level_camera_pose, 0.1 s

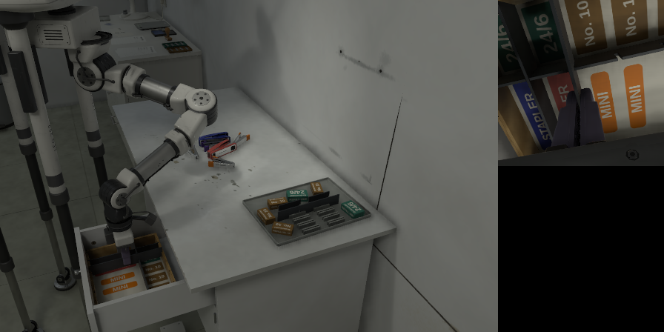R -354 897 1009, 0 100 0, 39 0 -92, 2. Base. Camera 942, 0 50 86, 100 0 0
R412724502500600500539500408002 B500500500

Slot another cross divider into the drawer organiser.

R411727502500600500539500408000
